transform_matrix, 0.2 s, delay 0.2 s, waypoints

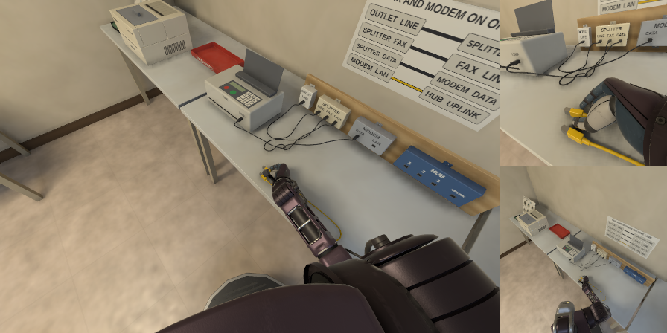R 500 -233 13, 64 33 -69, 46 -89 0, 11, tips 12 23 105, 13 55 105, 5 36 62, -9 34 55, -18 33 50. Base. Head -19 55. Camera 118 -25 656, 54 -18 -82, -32 -95 0
matrix: 0.614 0.458 0.642 0.500 0.318 -0.889 0.330 -0.233 0.722 0.002 -0.692 0.013; gripper: 0.011; thumb: 0.012 0.023 0.105; index: 0.013 0.055 0.105; middle: 0.005 0.036 0.062; ring: -0.009 0.034 0.055; little: -0.018 0.033 0.050
base: 0.000 0.000 0.000
head: -0.327 0.964

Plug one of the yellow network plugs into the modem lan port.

matrix: 0.616 0.462 0.638 0.501 0.320 -0.887 0.334 -0.231 0.720 -0.002 -0.694 0.011; thumb: 0.012 0.022 0.105; index: 0.012 0.056 0.105; ring: -0.009 0.034 0.056; little: -0.018 0.033 0.049
